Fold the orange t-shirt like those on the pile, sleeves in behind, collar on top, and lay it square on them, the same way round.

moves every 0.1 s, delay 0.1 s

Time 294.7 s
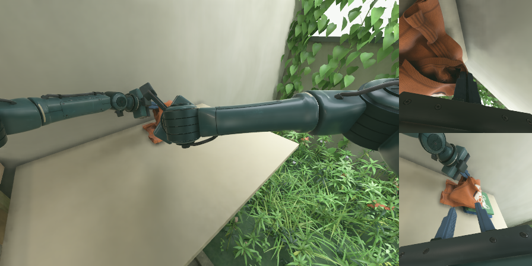C533 R477556356472538588554431548038e566527298 L450575416541544580484417554002e399536304 E508533

L497498498507506513500
L498498499507506513500
L498499499506506513500e499497499
L497498498507507514500
L497498498507507514500
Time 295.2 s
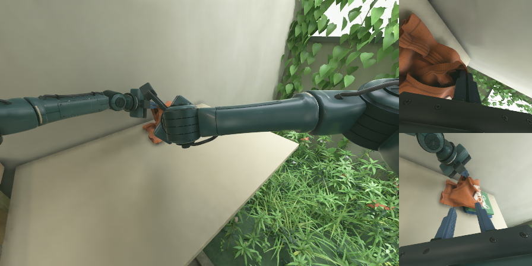C533 R477556356472538588554431548038e566527298 L449574416540544581512410543002e398535303 E508533

L498499498506506513500
L498499499506506513500
L497499499507506514500
L497499499507506514500
L498498498507507513500e498497498
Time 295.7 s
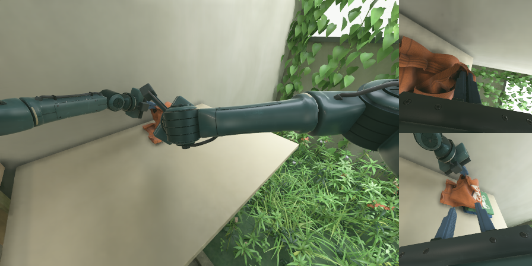C533 R477557356472538588554431548038e566527298 L447573415538544582542413527002e397535302 E508533

L498499498507507513500
L498499498506506513500
L498500499506506514500
L497499499507506514500
L497500498506506512500
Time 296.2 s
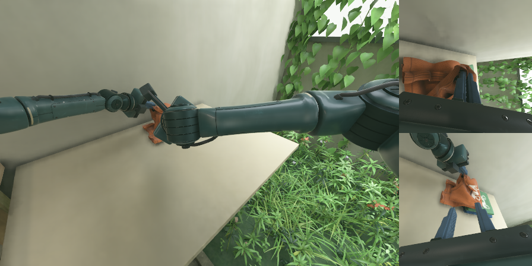C533 R477556356472538588554431548038e566527298 L446573414537543582565425510002e396534301 E508533

L499500499504504508500
L500500500
hold
hold
L498501499499499498500
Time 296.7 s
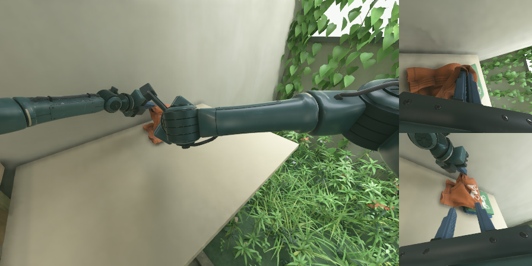C533 R477556356472538588554431548038e566527298 L446573414537542583572431503002e395534301 E508533

L495502499498499496500
L493503499498499495500
L492504499497498494500
L493503499497498494500
L492503499497498494500
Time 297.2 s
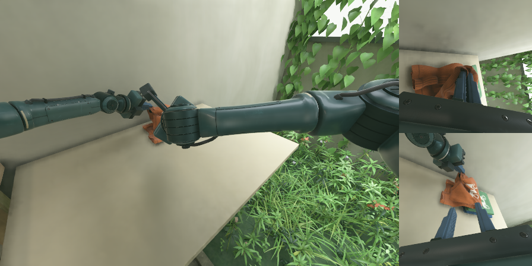C533 R477556356472538588554431548038e566527298 L443574413539543582566425508002e393537300 E508533

L491504499497498493500
L492504499497498493500
L493504499497498494500
L493503499497498494500
L493503499498498494500
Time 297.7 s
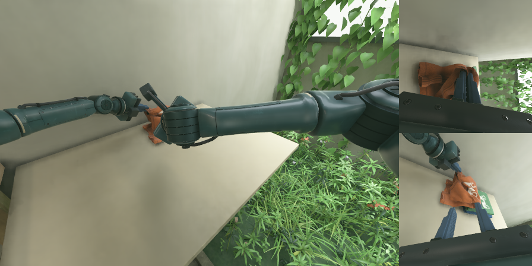C533 R477556356472538588554431548038e566527298 L438576413541543581555418515002e391541298 E508533

L494502500498499495500
L497501500
hold
hold
hold
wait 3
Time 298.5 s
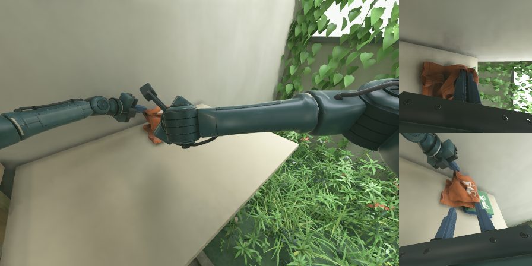C533 R477556356472538588554431548038e566527298 L437577412542542580552416517002e390543297 E508533

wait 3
L498506501
L497512501
L497514501499499500500
L498512501
L499512500
L499511500e501503502
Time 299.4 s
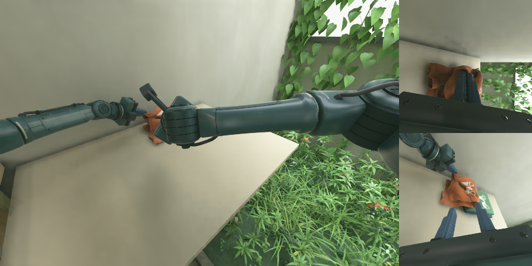C533 R477556356472538588554431548038e566527298 L436582413541543580552416518002e390546298 E508533

L499509500499500501500
L500507500
L501507499499500499500
L501507498498499497500
L502505497498498497500
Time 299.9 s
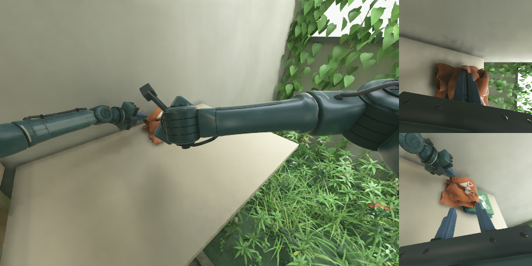C533 R477556356472538588554431547038e566527298 L436587413541544580552417519002e391548298 E508533

L504504495498498497500
L506504494498498497500
L507504494497498497500
L508503493498498497500
L508502492498499497500
